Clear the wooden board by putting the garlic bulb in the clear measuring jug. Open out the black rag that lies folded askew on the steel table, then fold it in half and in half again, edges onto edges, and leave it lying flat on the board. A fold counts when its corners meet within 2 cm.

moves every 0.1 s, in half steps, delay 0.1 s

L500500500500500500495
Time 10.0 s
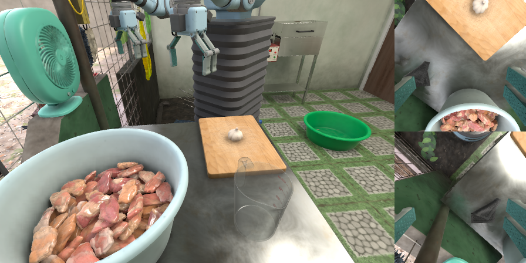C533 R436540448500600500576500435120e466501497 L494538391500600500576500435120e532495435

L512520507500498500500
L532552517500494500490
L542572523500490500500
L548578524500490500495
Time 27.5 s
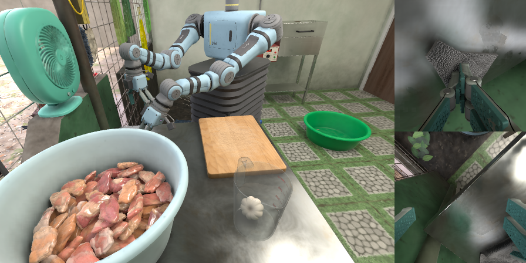C533 R436594448500600500576500435120e466555497 L445608402447581476483462409000e523561453

L542500511523474486500
L543502510523472486500
L543502510524472484500
L543500510522472483500
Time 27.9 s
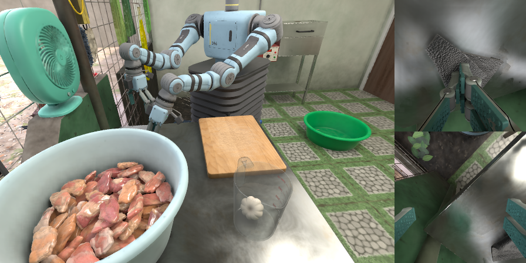C533 R436594448500600500576500435120e466555497 L454608404460590481500479402000e523561453

L543500510519470484500
L545502511519470484500
L545504511518472483500
L543504510518470483500
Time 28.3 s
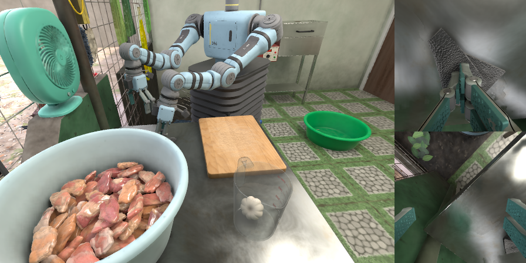C533 R436594448500600500576500435120e466555497 L463608406474596487519492402000e524561452

L543504510517470480500
L543504510517470480500
L540502510514468480500
L537502508512468479500
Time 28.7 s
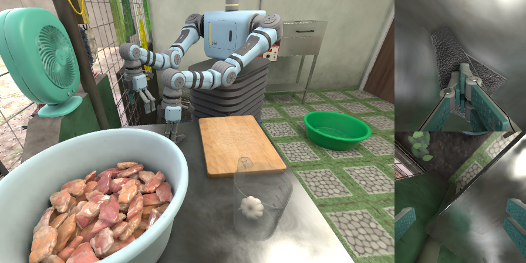C533 R436594448500600500576500435120e466555497 L472609408489599494540499409000e524559450

L533504508511466481500
L520502505509454489500
L508500502505438496500
L503500499501430498500
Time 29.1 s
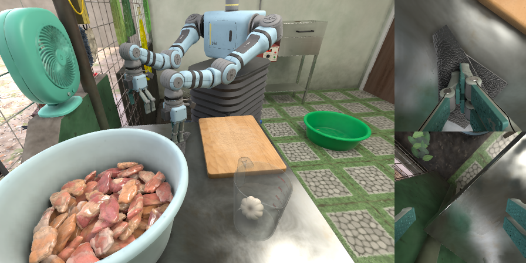C533 R436594448500600500576500435120e466555497 L477609410500600500567500426000e523556448

L500500500500430500500
L500500500500430500500
L500500500500434500500
L500500500500460500500
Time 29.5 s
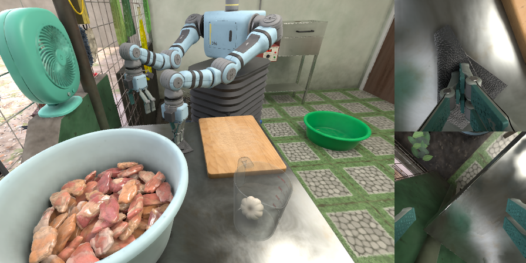C533 R436594448500600500576500435120e466555497 L478609409500600500597500475000e523556448

L500496500500486500510
L500480500500498500508
L504460498500502500517
L514452488501504498500
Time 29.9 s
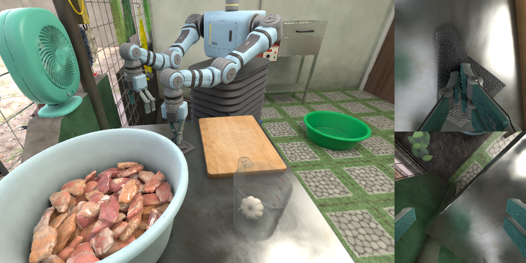C533 R436594448500600500576500435120e466555497 L478605409500600500598500481006e523556448

L524452475502506497526
L536456463504510498500
L542464458504512498500
L528478473504508498500
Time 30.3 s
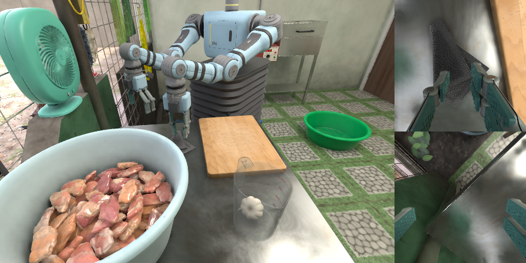C533 R436594448500600500576500435120e466555497 L485596402501600502597499474032e526552442

L510492492
hold
hold
hold
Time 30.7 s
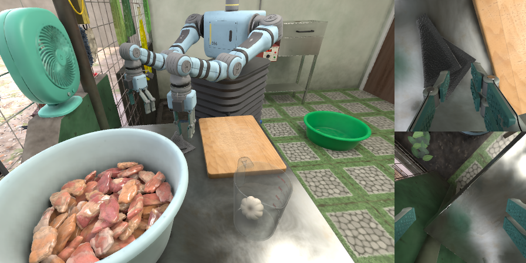C533 R436594448500600500576500435120e466555497 L486595401502600503596499473032e526550441

L498508492497514501500
L493516484495526504500
L491518480494530506500
L490518482492532505500
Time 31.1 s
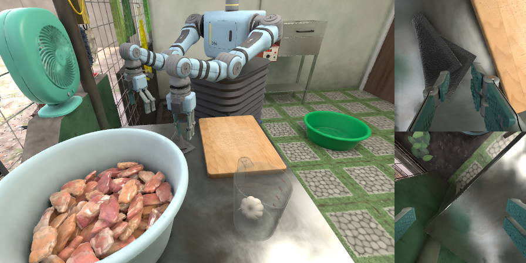C533 R436594448500600500576500435120e466555497 L485597398500600500591500459032e527549440

L491520483492532505500
L491520483494532506500
L491518480493532508500
L491518480493530508500
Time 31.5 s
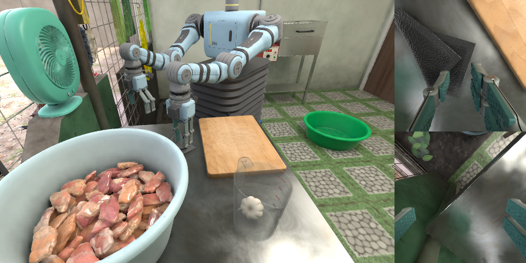C533 R436594448500600500576500435120e466555497 L483601395497600497580501440032e527549439

L491524483494528506500
L493528484495526504500
L495528490496516502500
L498528496496506502492
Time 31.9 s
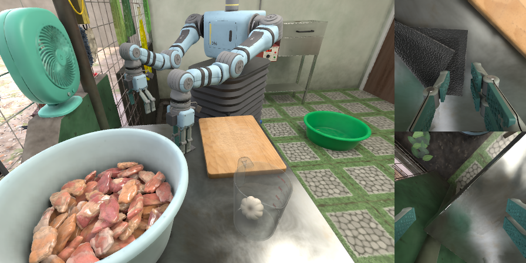C533 R436594448500600500576500435120e466555497 L482607391492600495567501425032e528547438

L496516502
L494506506500500500486
L494500506
L494500506500500500492
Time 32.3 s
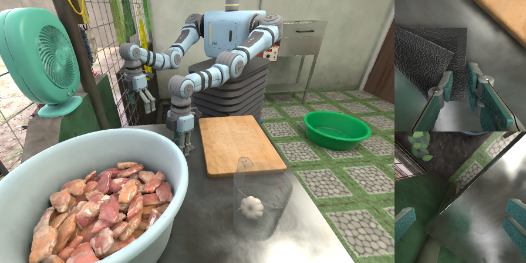C533 R436594448500600500576500435120e466555497 L481610392492599494566501424016e527547438

L493502508
L493502508
L494502506500498500495
L494502506
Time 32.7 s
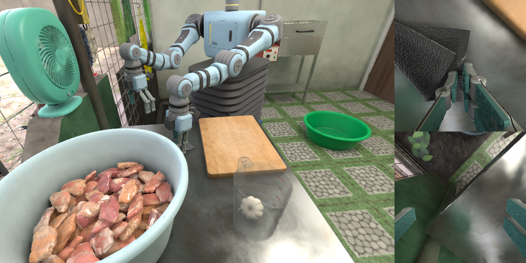C533 R436594448500600500576500435120e466555497 L479610393492599494566501425005e526547439

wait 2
L499502502
hold
L500500500
R500492500 L500492500
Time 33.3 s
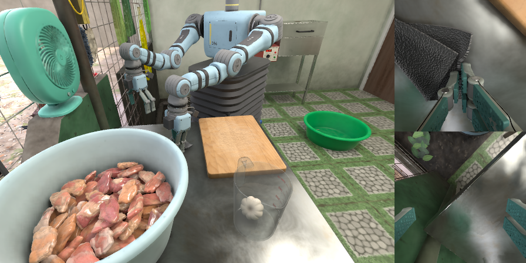C533 R436594448500600500576500435120e466555497 L479610394492599494566500425002e526547439

R500478500e500482500 L502480501e503494502
R500464500e500466500 L502466501e503476502
R502454501e500456500 L502452501e502464501
R501452503e500456500 L502450501e502464501
